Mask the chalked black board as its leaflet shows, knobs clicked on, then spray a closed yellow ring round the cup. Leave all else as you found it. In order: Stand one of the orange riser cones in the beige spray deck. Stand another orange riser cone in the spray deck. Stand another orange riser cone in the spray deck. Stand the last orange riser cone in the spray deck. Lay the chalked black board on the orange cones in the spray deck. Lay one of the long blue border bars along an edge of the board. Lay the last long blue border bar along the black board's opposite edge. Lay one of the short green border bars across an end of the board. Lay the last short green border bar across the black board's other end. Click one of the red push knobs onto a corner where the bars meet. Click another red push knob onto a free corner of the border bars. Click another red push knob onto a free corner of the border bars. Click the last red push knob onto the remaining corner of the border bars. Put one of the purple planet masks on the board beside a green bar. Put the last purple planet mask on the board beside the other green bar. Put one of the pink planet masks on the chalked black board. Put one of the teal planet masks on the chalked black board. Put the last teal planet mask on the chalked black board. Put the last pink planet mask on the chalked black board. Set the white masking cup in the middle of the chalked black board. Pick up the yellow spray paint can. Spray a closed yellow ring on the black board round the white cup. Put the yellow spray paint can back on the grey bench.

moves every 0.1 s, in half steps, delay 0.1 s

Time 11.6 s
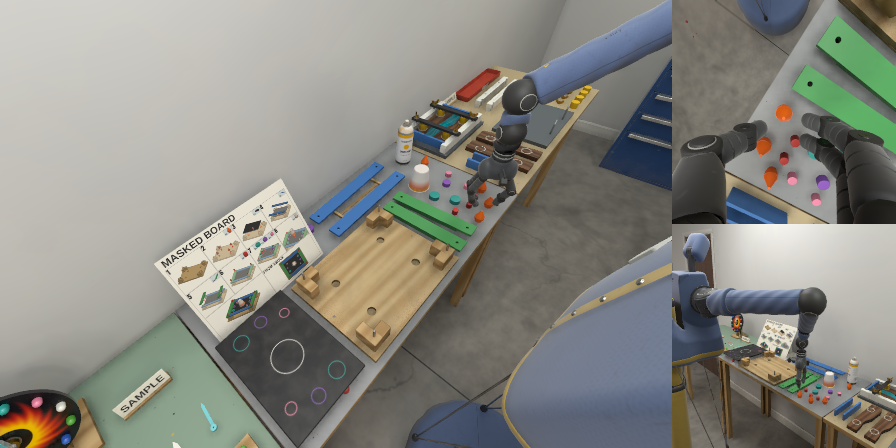C549 R614700445501600499402501521043t500466676i515532678m485532678e705557449

R509526506e519542496
R508520505e516532495
hold
hold
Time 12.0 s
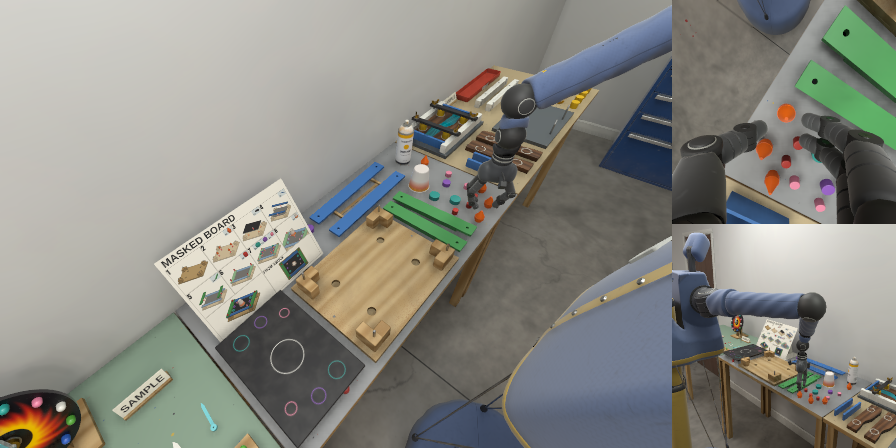C549 R616704446501600499402501521043t500466676i515532678m485532678e707562448

hold
hold
hold
R499514494e511522498
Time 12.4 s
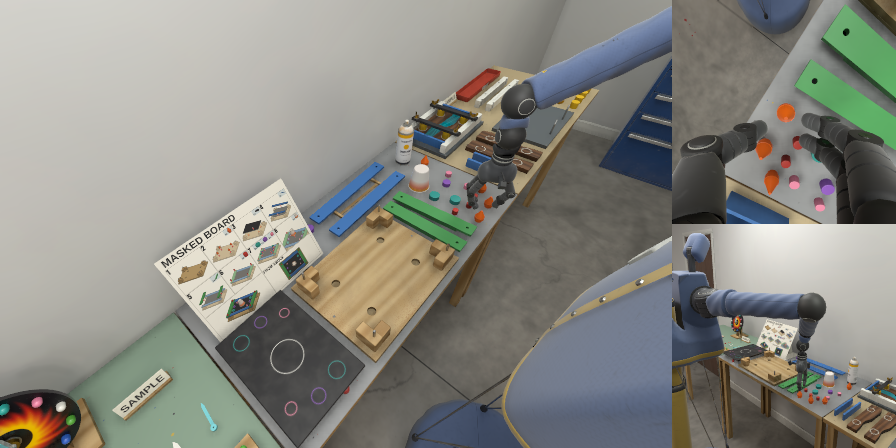C549 R616704446501600499402501521043t500466676i515532678m485532678e707562448

R498534489501502502500e511542498
R498548489e514560496
R498552492499500503500e517564494
R500546493e516556492
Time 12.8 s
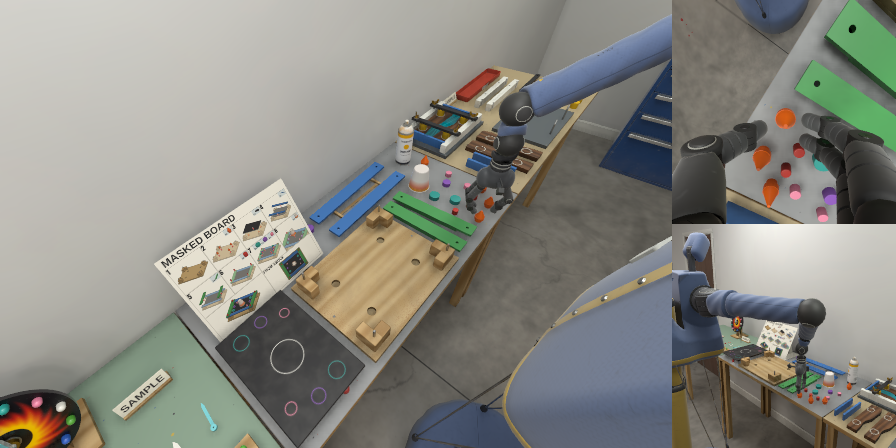C549 R615709445500600500402500522043t500466676i515532678m485532678e708570449

R500530496501500502500
R498514497
R498502497
hold
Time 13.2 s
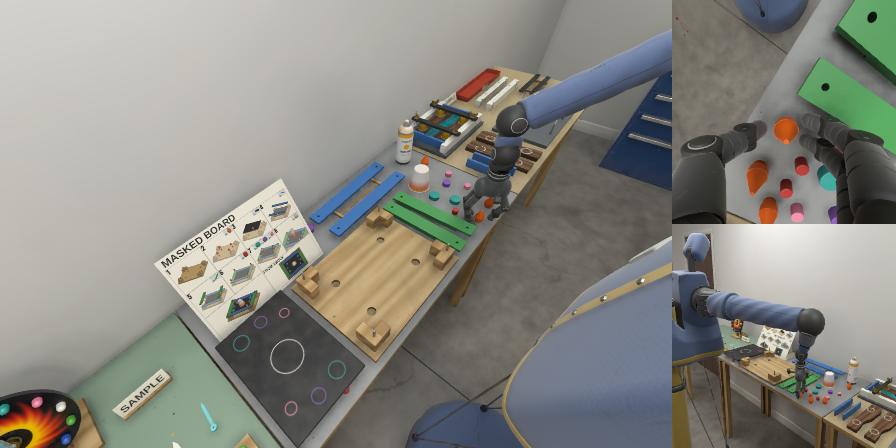C549 R615718445499600499402499522043t500466676i515532678m485532678e708578448

hold
Rt500504500i500496500m500496500
Rt500505500i500495500m500495500
hold
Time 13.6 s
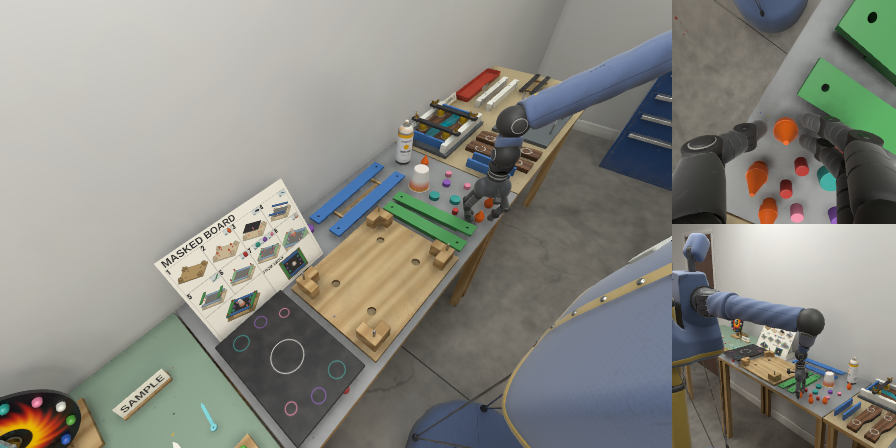C549 R616718444499600499402499522042t500467676i515531678m485531678e709578448

Rt500505500i500495500m500495500
Rt500505500i500495500m500495500
Rt500505500i500495500m500495500
Rt500505500i500495500m500495500
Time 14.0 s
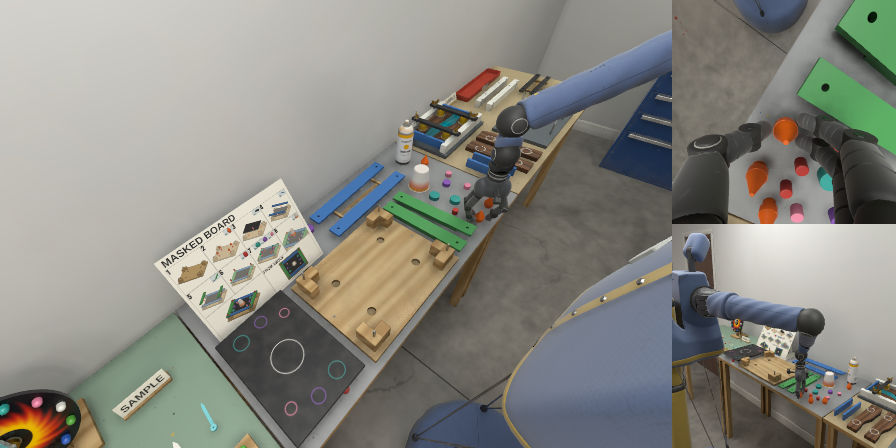C549 R615718444499600499402499522029t500474676i515525678m485525678e708578448

Rt500499500i500495500m500501500
Ri500499500m500501500
Rt500506498i500497499m500495498
Rt500513496i500494497m500490497
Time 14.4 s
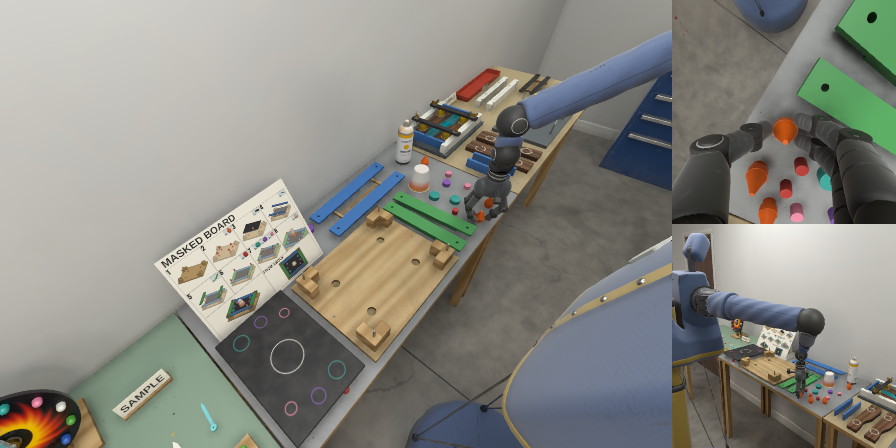C549 R615718444499600499402499522027t500473677i515521678m485525678e709578448

Rt500510497i500495498m500492498
R499494498t500510497i500494498m500492498
R498476497t500510497i500493498m500491498
R495456496
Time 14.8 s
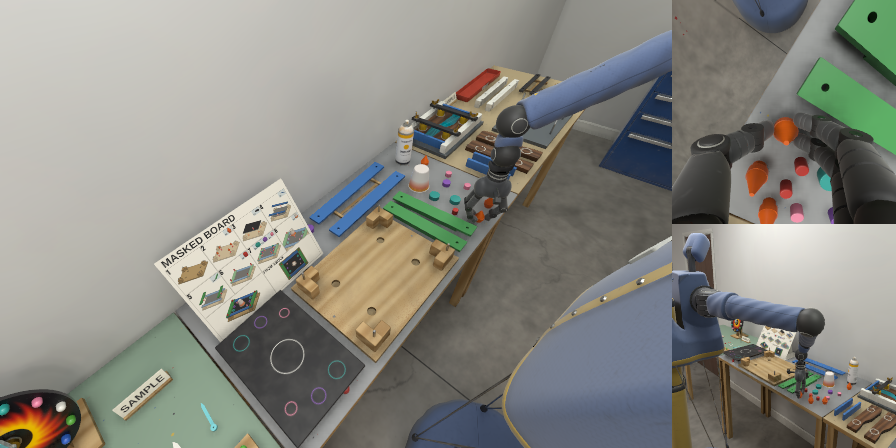C549 R615718445499600499402499522024t500476676i515521678m485524678e709578448

R481438493
R462430488t500511496
R436442483t500512496i500492498m500489497e450478526
R412460478t500513495i500491497m500488496e417480536
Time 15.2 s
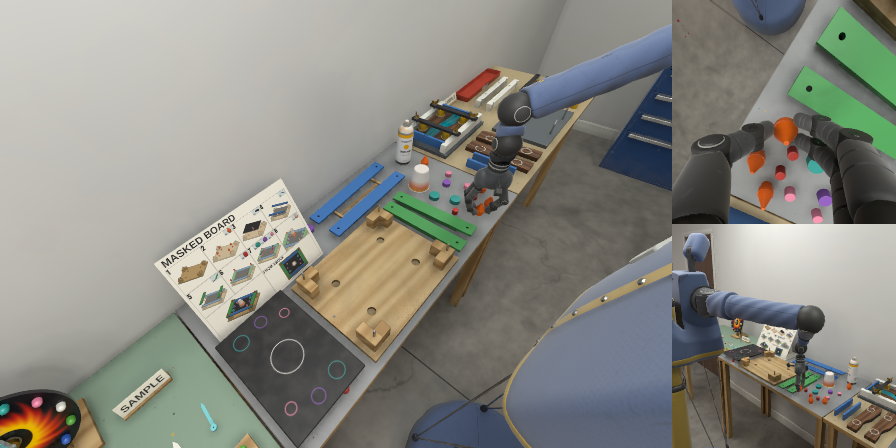C549 R612707443499600500402499522024t500476676i515521678m485524678e708574448

R400480474t500514495i500490497e398492540
R397492473e393500536
R399496472e395502531
R398496470e394506526
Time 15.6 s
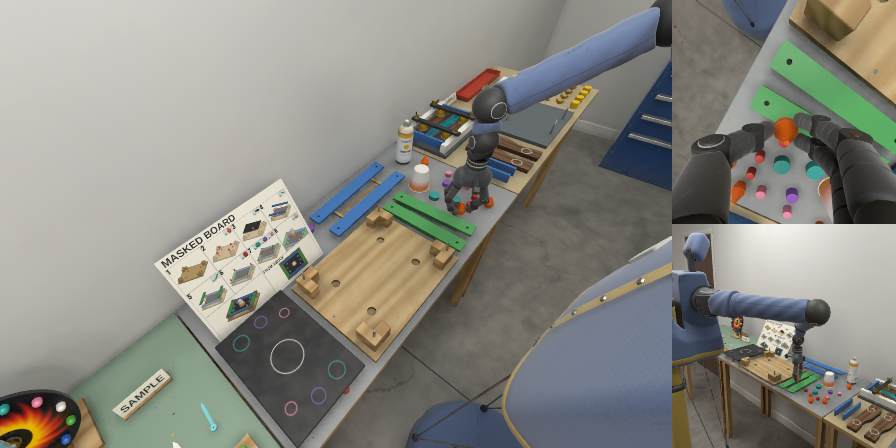C549 R594702439500600499402500522023t500477676i515521678m485524678e686571457

R398496470e396506521
R396498471e395506516
R396498471
R396496471e397506508
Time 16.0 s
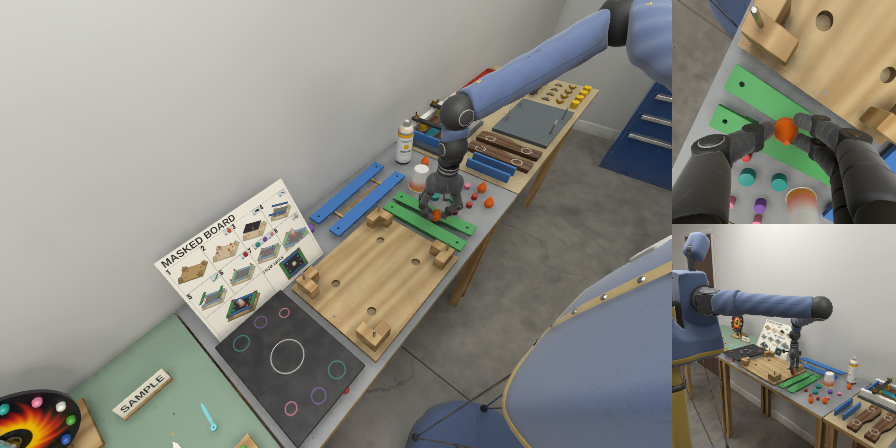C549 R569702433500600499402500522023t500477676i515521678m485524678e661572462

R397498473e398504501
R397496473e401508499
R398496470e401508494
R402496473e405506490
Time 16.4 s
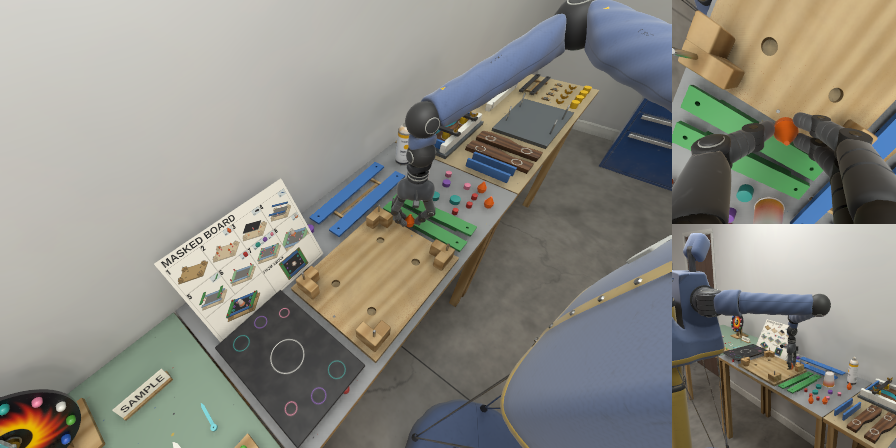C549 R549702429500600499402500522023t500477676i515521678m485524678e637573462

R410502475e414510489
R427508479
R454518486
R480524494
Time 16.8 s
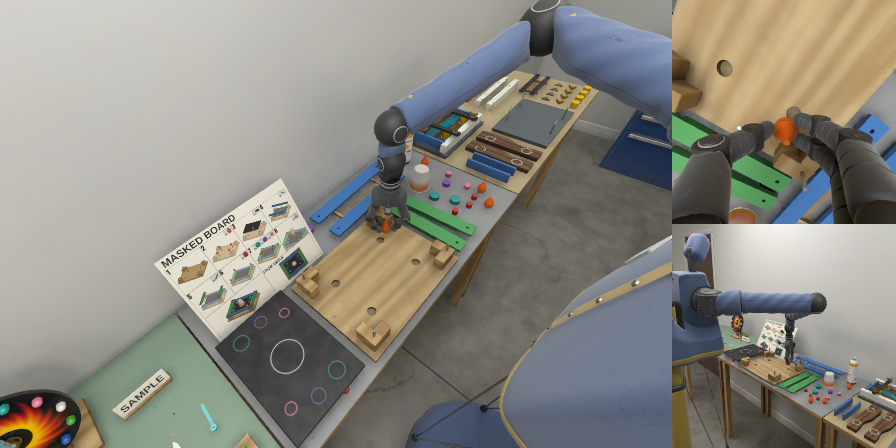C549 R527703423500600499402500522023t500477676i515521678m485524678e618574459

R495518496
hold
hold
hold
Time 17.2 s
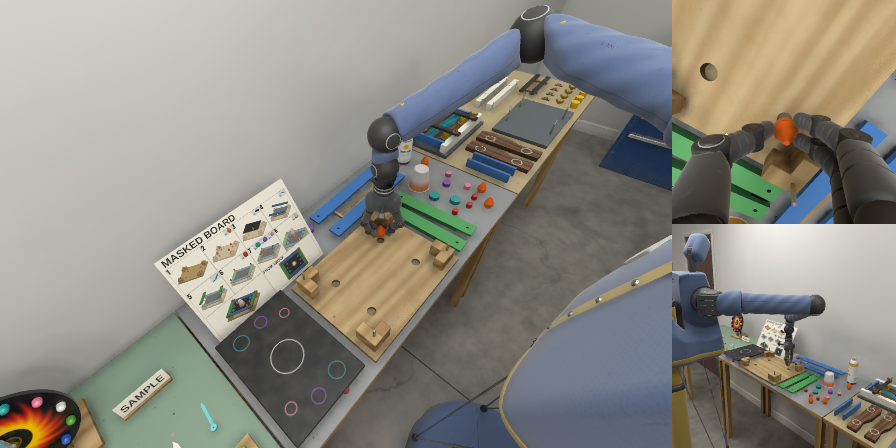C549 R524706422500600499402500522023t500477676i515521678m485524678e615577459

R501510497503502501500
R502524499
R503530501503500501500
R503530501
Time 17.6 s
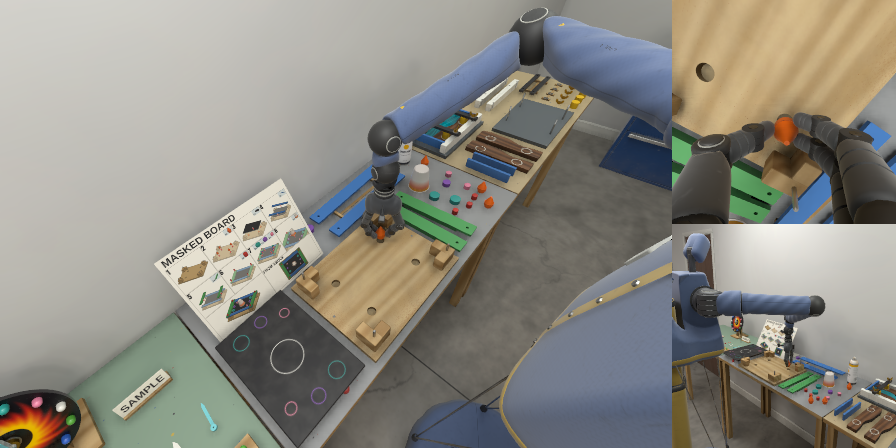C549 R524709422499600500403499523023t500477676i515521678m485524678e614579459

R502526499501500502500e502518499
R501520497e499512498
R500508496
hold
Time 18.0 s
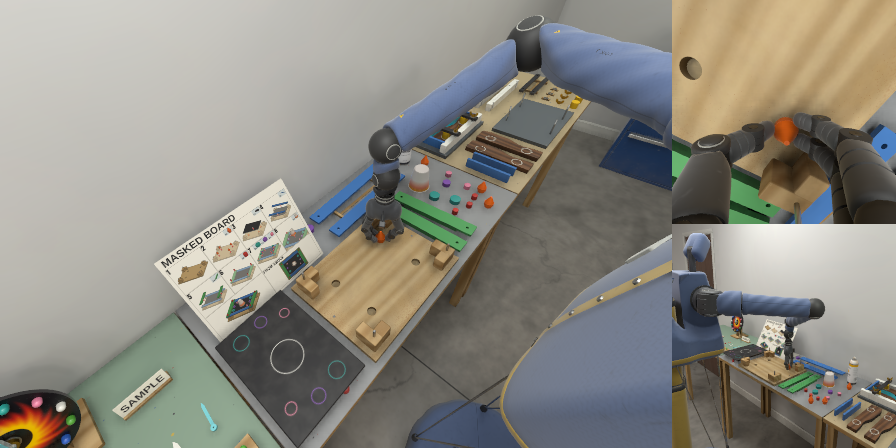C549 R524715423499600501403499523023t500477676i515521678m485524678e614582458

hold
hold
R501498497t500510497i500493498m500490497
Rt500503499i500497499m500497499
Rt500499500i500501500m500501500
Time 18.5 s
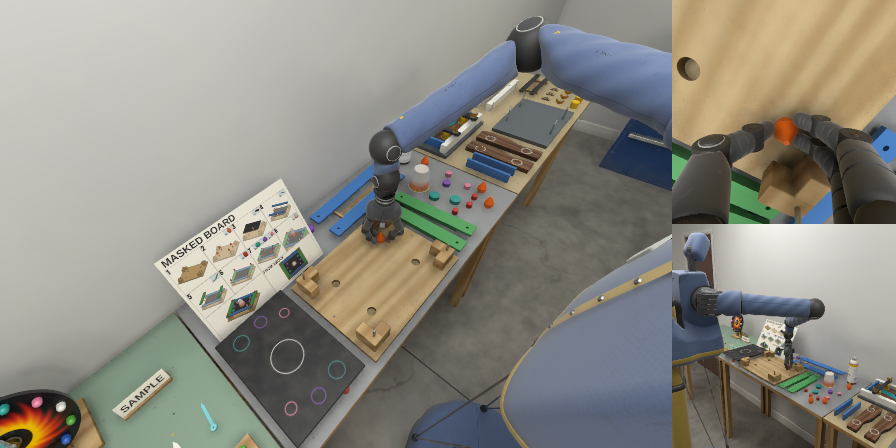C549 R524716423498600501403498523023t500477676i515521678m485524678e614583458

Rt500498500i500502500m500502500
Rt500497500i500503500m500503500
Rt500496500i500504500m500504500
Rt500492500i500509500m500507500
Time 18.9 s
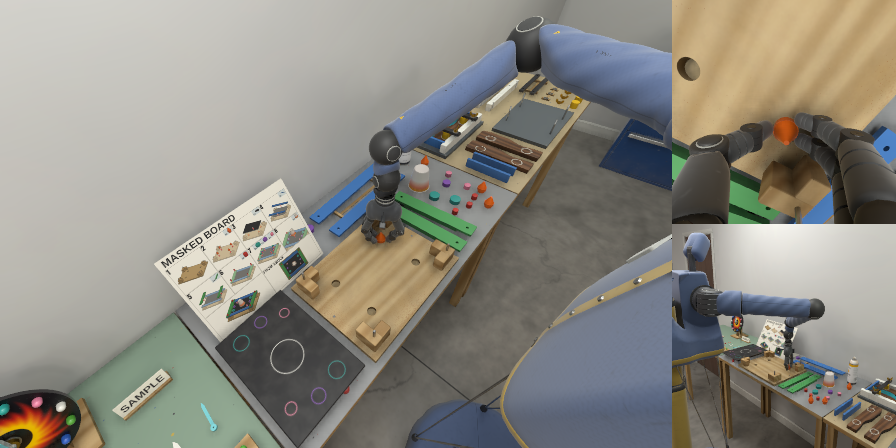C549 R525716423498600501403498523028t500474676i515523678m485526678e614583458

Rm500505500
hold
hold
R499494498
